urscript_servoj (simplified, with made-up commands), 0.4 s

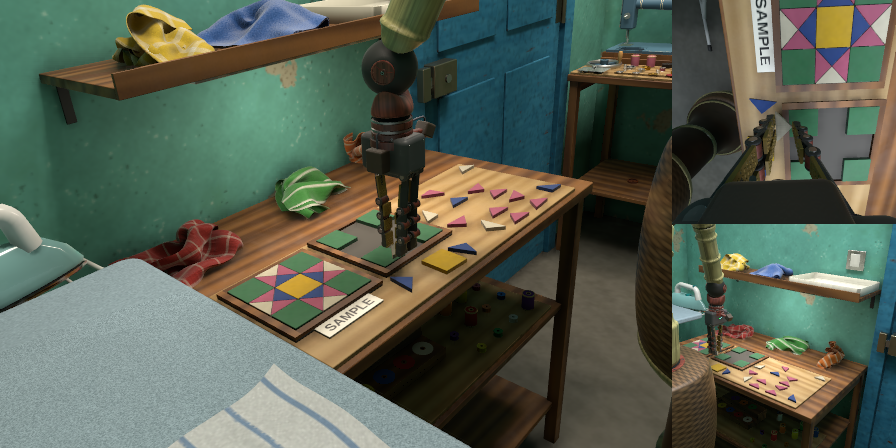R joints -33 25 37 92 2 26 -65, 479 301 830, 0 1 -100, 99 12 0, 26. Torso joints 261. Camera -150 893 1273, 72 -54 -43, -63 -77 -9
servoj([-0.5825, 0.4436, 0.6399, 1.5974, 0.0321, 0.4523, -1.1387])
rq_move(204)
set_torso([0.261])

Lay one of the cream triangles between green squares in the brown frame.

servoj([-0.4679, 0.4527, 0.6495, 1.5949, 0.0135, 0.4365, -1.2364])
rq_move(215)
